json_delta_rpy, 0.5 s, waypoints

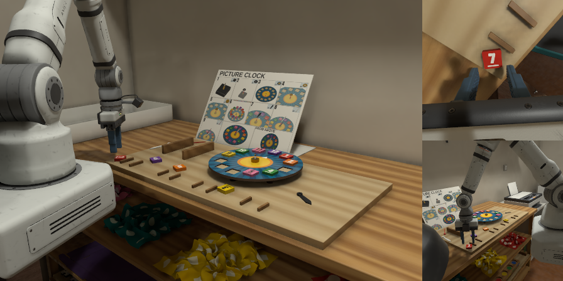R 491 152 863, 0 0 -100, -93 -36 0, 42. Base. Camera -443 -612 1201, 88 40 -27, 41 -91 -3

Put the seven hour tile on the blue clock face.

{"arm": {"position": {"x": -0.1, "y": -2.2, "z": -26.8}, "rotation": {"roll": 0.2, "pitch": -0.5, "yaw": 1.9}}}
